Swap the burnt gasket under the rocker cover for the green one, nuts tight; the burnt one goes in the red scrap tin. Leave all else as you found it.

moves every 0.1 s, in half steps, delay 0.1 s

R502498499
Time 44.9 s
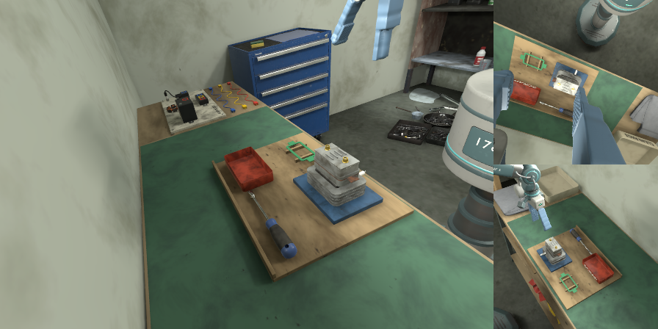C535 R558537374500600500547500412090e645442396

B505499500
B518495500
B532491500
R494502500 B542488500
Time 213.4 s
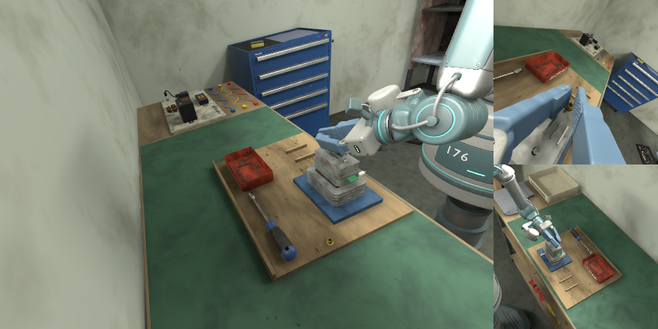C535 R534580382445543571570478568009e599466357

R501506502
R501504502
R502504501500502500500
R505504503500514500500
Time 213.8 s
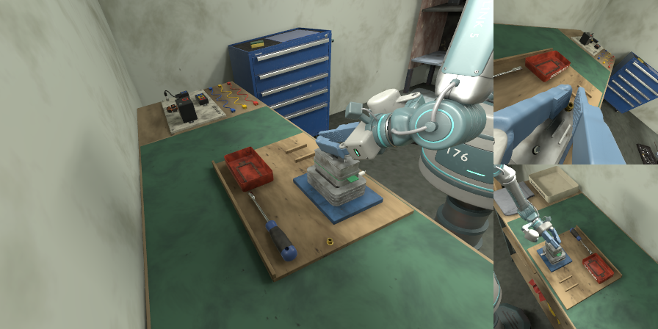C535 R534582382445543572570478568009e598467356

R506502505500528500500
R507502504500542500500
R510502505500550500500
R509502503499548502500
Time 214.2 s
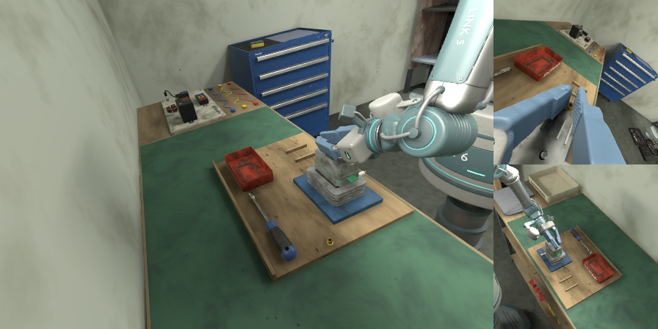C535 R535583383464543583584477549008e594472354

R509502502499538502500
R507502502500520500500
R504502501500506500500
hold
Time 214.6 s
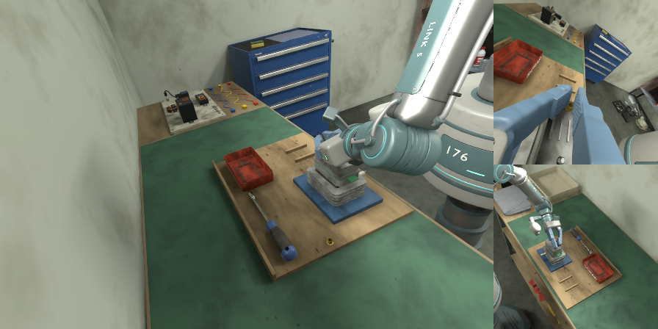C535 R536583383483543589593477528008e590476354

hold
R502500501500500500505
R502498501
hold
hold
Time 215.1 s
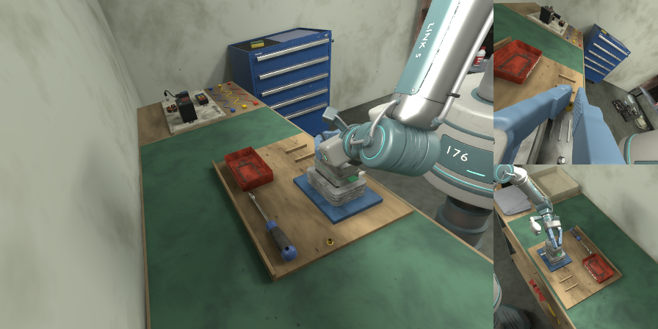C535 R536583383483543589593477528009e590476354

hold
hold
hold
R502486501
R503474495
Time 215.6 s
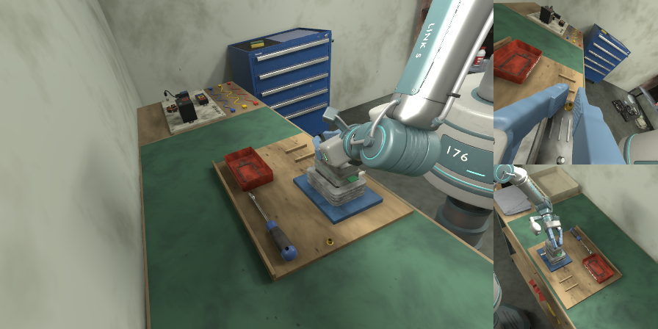C535 R536582383483543589593477528013e591475354

R497466470498496501500
R488466439498490501513
R481476416498486501500
R478488406500484500500
